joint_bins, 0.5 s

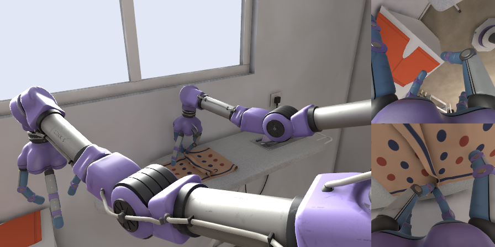R joints 62 2 37 36 -108 17, 827 -287 935, 17 0 -99, 95 27 16, 0, tips 0 -8 180, 116 0 177, 0 11 180, -116 0 177. L joints 68 3 42 51 -134 117, 800 300 1043, 7 0 -100, -35 -94 -3, 60, tips 0 40 179, 145 0 158, 0 -39 179, -145 0 158. Camera 91 510 1491, 63 -69 -36, -75 -66 -4

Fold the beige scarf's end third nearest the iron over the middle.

130 127 118 122 140 126 104 128 85 132 152 128 113 128 174 134 109 128 116 128 128 128 128 128 128 79 128 128 128 128 128 128 128 128 128 128 128 128
